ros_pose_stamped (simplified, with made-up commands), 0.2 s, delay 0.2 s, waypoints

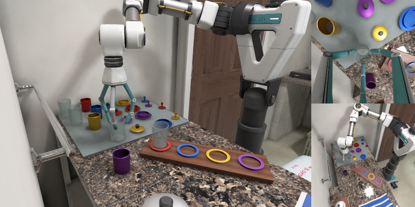R 568 -199 988, 1 0 -100, -42 91 0, 52, tips 0 -32 199, 28 16 199, -28 16 199. Base. Camera 840 416 1310, -55 -76 -35, -81 58 1
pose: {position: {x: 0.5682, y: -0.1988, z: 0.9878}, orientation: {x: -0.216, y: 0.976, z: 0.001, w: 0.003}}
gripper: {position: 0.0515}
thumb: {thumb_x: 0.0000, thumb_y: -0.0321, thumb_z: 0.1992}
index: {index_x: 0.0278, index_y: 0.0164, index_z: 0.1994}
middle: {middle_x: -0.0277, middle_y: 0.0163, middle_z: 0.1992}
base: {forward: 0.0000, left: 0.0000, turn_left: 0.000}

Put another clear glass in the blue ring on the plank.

pose: {position: {x: 0.5665, y: -0.1956, z: 1.0099}, orientation: {x: -0.215, y: 0.977, z: 0.000, w: 0.002}}
gripper: {position: 0.0365}
thumb: {thumb_x: 0.0000, thumb_y: -0.0148, thumb_z: 0.1945}
index: {index_x: 0.0053, index_y: 0.0027, index_z: 0.1926}
middle: {middle_x: -0.0061, middle_y: 0.0034, middle_z: 0.1924}
base: {forward: 0.0005, left: 0.0004, turn_left: 0.000}
